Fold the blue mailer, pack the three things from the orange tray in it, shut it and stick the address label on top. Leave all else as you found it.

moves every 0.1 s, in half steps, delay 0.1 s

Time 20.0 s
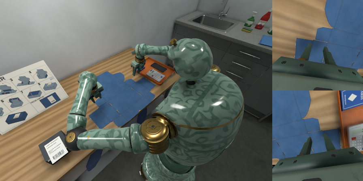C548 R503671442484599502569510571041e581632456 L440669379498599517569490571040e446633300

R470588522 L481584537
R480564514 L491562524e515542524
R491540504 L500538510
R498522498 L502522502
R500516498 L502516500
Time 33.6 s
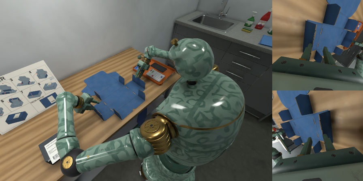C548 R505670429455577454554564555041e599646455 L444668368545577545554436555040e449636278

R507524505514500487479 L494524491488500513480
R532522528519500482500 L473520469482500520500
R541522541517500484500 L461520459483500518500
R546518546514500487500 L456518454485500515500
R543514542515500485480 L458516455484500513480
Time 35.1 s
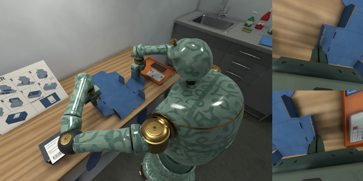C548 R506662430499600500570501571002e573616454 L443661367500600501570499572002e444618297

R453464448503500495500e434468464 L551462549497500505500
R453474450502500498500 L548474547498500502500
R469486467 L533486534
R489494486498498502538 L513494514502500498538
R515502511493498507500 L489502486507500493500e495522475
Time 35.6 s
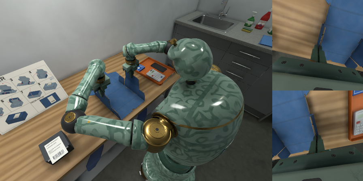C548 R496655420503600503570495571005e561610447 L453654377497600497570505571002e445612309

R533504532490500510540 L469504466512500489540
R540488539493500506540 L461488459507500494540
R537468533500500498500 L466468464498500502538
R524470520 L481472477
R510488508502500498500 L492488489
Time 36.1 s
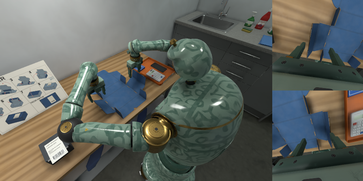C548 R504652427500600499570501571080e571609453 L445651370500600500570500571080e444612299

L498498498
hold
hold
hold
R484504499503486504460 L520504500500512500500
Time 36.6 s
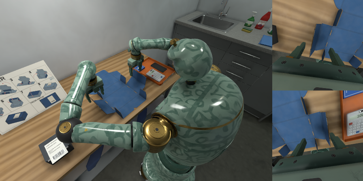C548 R504651428500600500570500572080e571609453 L445650369500600500570500571080e444612299

R465510501505472505460 L541508502500524502500
R457512500506464507460 L550510504500530502500
R457510500506464507460e470536484 L550512504500532500500
R457510500506464507500 L549512502500532500500
R457512499506464507500 L549510502500530500500
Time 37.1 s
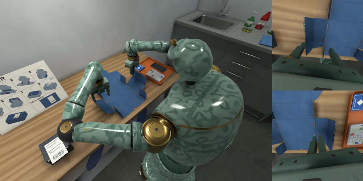C548 R495654428495600502549500587000e564616449 L455653370499600500584501554080e444614301

R457510499506464507500 L549510502498530500500
R457512500506464509500 L550512504498532502500e502516520
R457512500506466509500 L548512507500532502500
R459514500504466507500 L548512507500530500500
R463516497504464507500 L547514509500530500500
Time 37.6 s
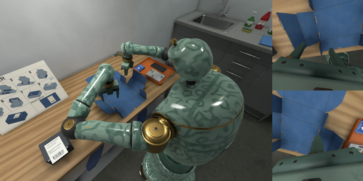C548 R484657428488599504519499598000e557624444 L468656371497600501596503528080e445618306

R465520497506464509500 L547516511500530500500
R467522498506464509500 L546518513500530500500
R469526498506464509500e487540478 L544518514500530502500
R473530497506464507500e490542480 L544518516500532502500
R477534497506466507500 L544520516500532500500
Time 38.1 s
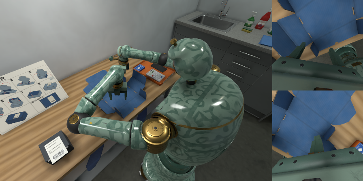C548 R475664427481598502486495599000e553633438 L479661375496600502600504501080e447622314

R479536496506466509500 L542520516500530500500
R481536496506464509500 L542520516500530502500e518530539
R483538495506464507500 L544520518500530502500
R483540495506466507500 L542520518500532502500
R481540496506466507500 L540522516500532502500
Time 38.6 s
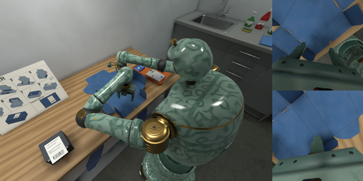C548 R469674426475597499456490589000e552641435 L490666379496600503596505473080e450629324

R481538496506464507500 L540524514500530502500
R483538495506464507500 L538528515500530500500
R485538495504468507500 L533530514500530500500
R491538496503480505500 L531534512500530502500e524546518
R496532499 L527536511500530502500e526552515
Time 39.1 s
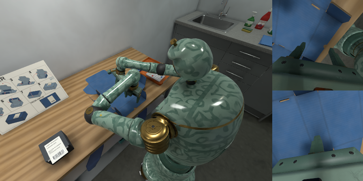C548 R465684425471595494432484572000e552647431 L499674384495600504585506448080e456638330

R500528500500498502500 L525540511500532502500e526554509
R500522500 L522538510500530502500e526548505
R502512500 L515524505500518500500
L504510501500506500500
hold
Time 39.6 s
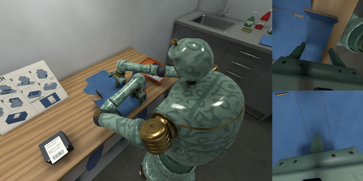C548 R464688425469595494431482570000e553648431 L505682386495600505571507430080e461648332

hold
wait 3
L498500502
hold
hold
hold
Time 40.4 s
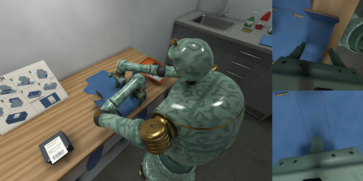C548 R464688425469595494431482570000e553648431 L504682386495600505571507430080e461648332

R502518500 L496512493
R502522500 L493526485
R502524500 L494530489
L496524499
L493512507
L488502511500498500500
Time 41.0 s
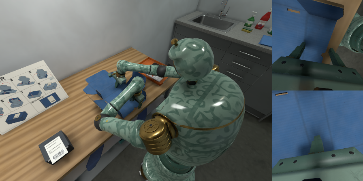C548 R464688425469595494431482570000e553648430 L503687384495600505571507430081e462652328

L483502516
L481500518
L485496515
L486492513
L487484515e499494506
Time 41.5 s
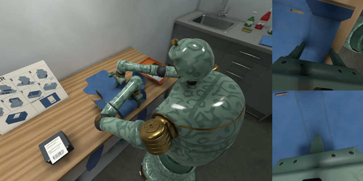C548 R464688425468595494431481570000e553648430 L501687386496600504571505430083e462652329

L485478515
L483472516
L479466518503498504507
L472460524
L471460526
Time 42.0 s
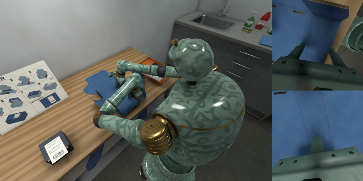C548 R464688425468595495432480570000e553648431 L501681387498600502571503430084e459645332

L489478508
L517504482e499504494
L525540474505500503500e509540486
L519562482e518560480
L498550500e518548486
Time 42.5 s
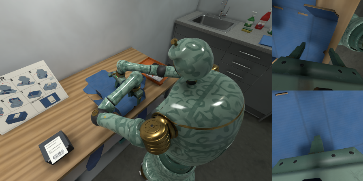C548 R464688425468595495432481570000e553649431 L502682385495600505572507431080e460649330

L483520516e511522494
L482490520505500497500e501504496
L487470515511500494500e494498491
L481458518519500494500e493502483
L476458523523500491500e495512476
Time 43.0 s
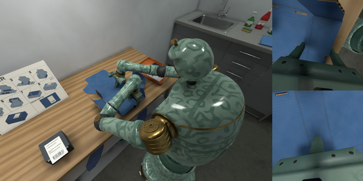C548 R464688425468595495432480570000e553648431 L500682388498600510572508431082e461652327

L473462526524500489500e503526473
L469472529524502487500e509536472
L467488529520502488500e514538477
L467508529512500487479e520538486
L478532521499500486500e523534493
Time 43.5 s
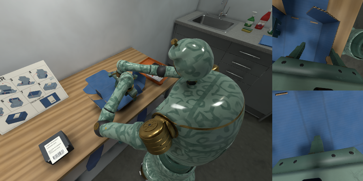C548 R464688425468595495432480570000e553649431 L494675394510596528572512432081e463660322

L490548510491502486470e522528498
L495548505490502490500e518524498
L495540505493502493500e516520501
L497534505
L498532502
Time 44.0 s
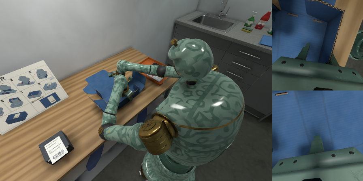C548 R464688425468595495432481570000e553649431 L491685396520596521572500430052e468666321

L498520500
L498516500
hold
hold
R499500496 L498520500
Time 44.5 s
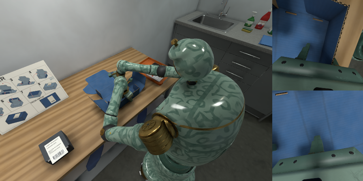C548 R464688425468594495432480570000e553649431 L491687396519595523572502430051e468667320

R500476502498500492540 L498522500
R518462527507500486540 L500524500
R544460558518502478540
R566478576523504475540
R572490575523504475540
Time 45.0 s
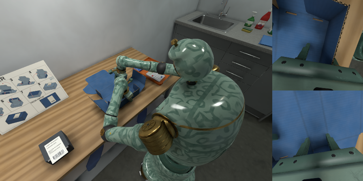C548 R472681435480598506430482569081e553642435 L491687396519595524572503430051e469667320

R556498544515502483500
R532500508
R516496491499500496500
R510488490497500496500
R512484487494500493500
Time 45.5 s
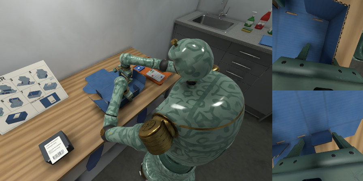C548 R481679439488598512429483569096e558641439 L491687396519595524572503430051e469667320

R513480485493500493500
R516476480492500491500
R522474475490500492492
R527474470490500490500
R531476469489500488493
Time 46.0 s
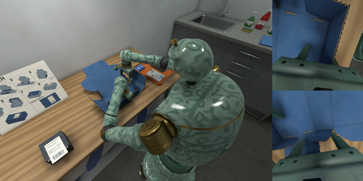C548 R486671434493599507429490570090e558636442 L491687396519595524572503430051e469667320

R530482467487500486500
R532490465487500488493
R532500467490500492500
R533508469495500495495
R527514472
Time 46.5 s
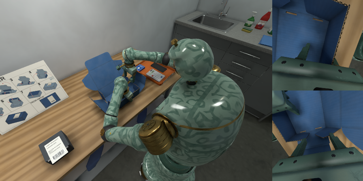C548 R494668426499600501428498570073e562632446 L491687396518595524572504430051e469667320

R522518477497500496496e511514504
R515520483
R510522488497500496496
R505522493
R503524495495500497487
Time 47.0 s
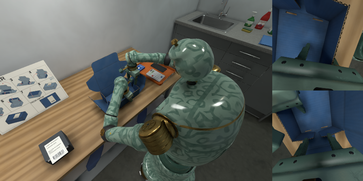C548 R497670423499600502429498570063e564633447 L491687396518595524572504430051e469667320

R503526495
R500522502500500498500
hold
hold
L500500500495500495519
R500520502 L500474498495496495500
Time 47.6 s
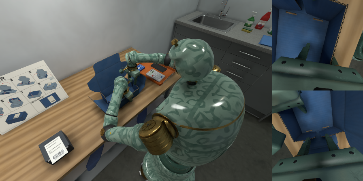C548 R497671422499600500429499570050e564634447 L491687396519596522571502430051e468666320

L498440498498486490500
R500518500 L491418498501474484500e465452501
L487414498502468479500e466454495
L483418497504468481500e467456490
L476426491504468481500e467460478
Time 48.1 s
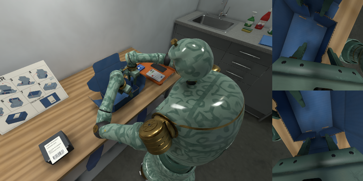C548 R497671422499600501429499570050e564634447 L489668395526592529584493447070e459655320

L466436482502468481500e469468466
L453448471502468479500e472478453
L444460464504468481500
L437468460504468481500
L432470457502468481500
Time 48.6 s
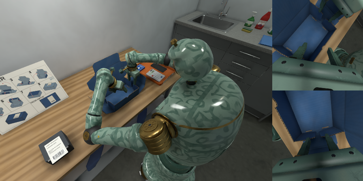C548 R497671422499600501429499570050e564634447 L477654387531586540594479473070e452649307

L430472457502468481500
L430474457502466481500e494494432
L430478457504466481500e499498435
L428486457504468481500e503498434
L426492458502468481500e504496440
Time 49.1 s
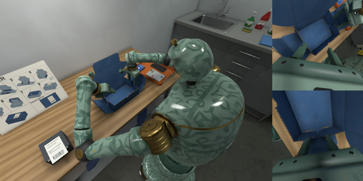C548 R497671422499600501429499570050e564634447 L459648375532579553593463500070e451647289

L424496458503468483500e507496444
L424498458503468483500e508498447
L424500458502468481500e511498451
L425508460502468481500
L427516464503466483500
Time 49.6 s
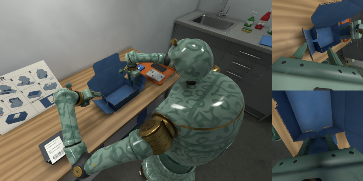C548 R497671422499600501428499570050e564634447 L439647364527572564582448524070e453646275

L432532469503466483500
L437544472503468483500
L446556476504468481500e524532479
L456564482504466481500e527540482
L474574493503466483500e533546483
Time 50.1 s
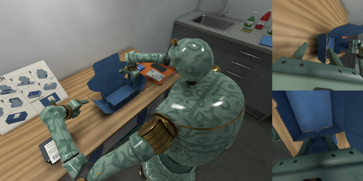C548 R497671422499600501428499570050e564634447 L424659356519565573561434543070e459652268

L490576500501470485500e536546487
L498550502502480489500e525530491
L500520502
hold
hold
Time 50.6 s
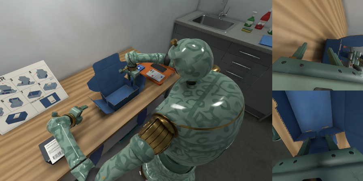C548 R497671422499600501428499570050e564634447 L423669356513563576549429551070e464658266

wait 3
L501502504
hold
hold
L498500502
hold
L516500519
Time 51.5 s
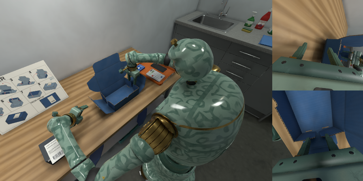C548 R497671422499600501428499570050e564634447 L423669356513563576549429551070e464658266

L545502550
L568502574e504524532
L577500580e504526540
L579496580e501524545
L579492580e498522551
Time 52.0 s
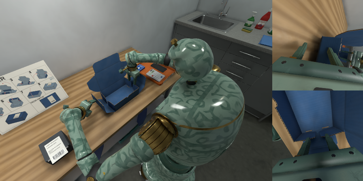C548 R497671422499600501428499570050e564634447 L437669371513564576549429551070e464663274

L570490574e499518553
L557490560500502502500
L544494546499502504500
L534500536493500507500
L524506526485500515494
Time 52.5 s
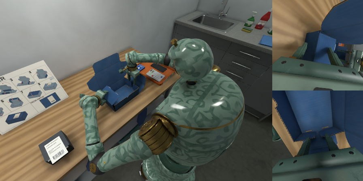C548 R497671422499600501428499570050e564634447 L452667387512565575550431552070e463666286

L513510514478500523500
L506512507473500526500
L506514507473502526500
L503516505473502526491
L501518504473500526500
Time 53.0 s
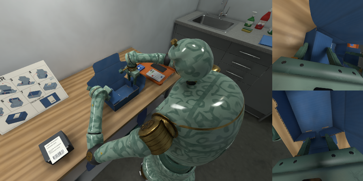C548 R497670422499600501429499570050e564634447 L454670390496580559562456564056e457659295

L501516504473500526500
L500516502473502528500e495486546
L496518499471502528491
L493520495471500526500
L493526495478500521490
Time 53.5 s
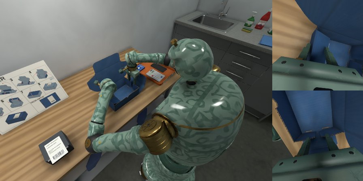C548 R497671422499600501429499570050e564634447 L454674390474589537569490571047e455654306

L488532490490500510482
L487536486496500501490
L487538484498500498490
L485532485498500498490
L487532488496500501490
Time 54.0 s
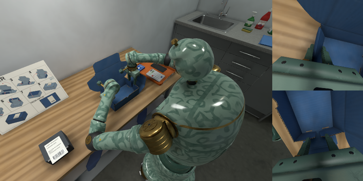C548 R497670422499600500429499570050e564634447 L452678388469589533570498571023e456656304

L488532490494498501490
L490530492494498499490
hold
hold
hold
